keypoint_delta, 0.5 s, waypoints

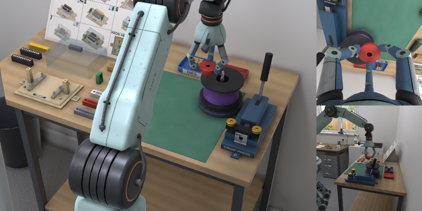R 146 852 1241, 0 100 0, -72 0 69, 49, tips 0 -32 146, 28 16 146, -28 16 146. Base. Camera 1024, 0 63 78, 100 0 0

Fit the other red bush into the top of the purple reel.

R554489548493500515507500487t500519492i476486487m525486487 B500500500
